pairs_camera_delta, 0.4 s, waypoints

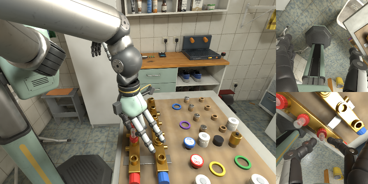R -16 123 467, 5 85 52, 71 34 -62, 23, tips 0 -21 145, 23 103 129, 0 20 146, -23 102 130. L -211 -217 844, 4 85 52, 72 34 -61, 126, tips 0 76 145, 23 -74 147, 0 -74 147, -23 -74 147. Base. Camera 482, -4 -85 -52

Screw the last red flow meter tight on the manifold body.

R: position x=+0 y=-1 z=+0 rotation rx=+0.1 ry=+1.9 rz=+1.3 grip=-12 thumb thumb_x=+0 thumb_y=+7 thumb_z=+0 index index_x=+0 index_y=+0 index_z=+0 middle middle_x=+0 middle_y=-6 middle_z=+0 ring ring_x=+0 ring_y=+0 ring_z=+1 | L: position x=+0 y=+0 z=+0 rotation rx=+0.0 ry=+0.0 rz=-0.1 | base forward=+0 left=+0 turn_left=+0.0
